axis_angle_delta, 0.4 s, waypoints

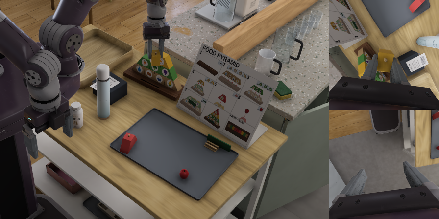R 341 -71 432, 0 0 -100, 0 100 0, 94. L 73 609 231, 14 -11 -98, -61 -79 0, 33. Base. Camera 1056 -531 1284, -47 59 -66, 74 67 7

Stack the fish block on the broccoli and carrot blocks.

right position: 0.0 0.0 0.0
left position: -6.5 5.6 1.6; rotation: 0.01 0.00 1.00 28.3; gripper: 2.7
base: 0.0 0.0 0.0
